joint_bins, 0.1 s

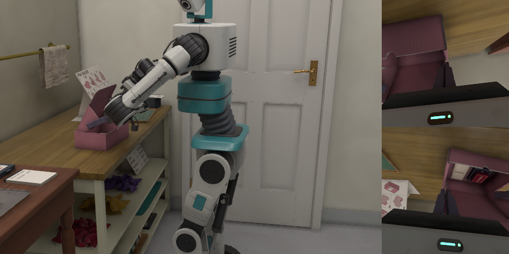R joints 56 39 -75 122 25 -87 75, 512 -132 146, 65 0 -76, -2 100 -1, 7. L joints 46 29 -90 112 -19 -82 92, 528 77 108, 91 -2 -42, 2 100 0, 2. Torso joints 389. Base. Camera -331 1634 577, 25 -93 -26, -97 -26 1

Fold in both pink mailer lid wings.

128 128 128 128 128 128 128 28 128 128 128 128 128 128 128 0 128 128 128 128
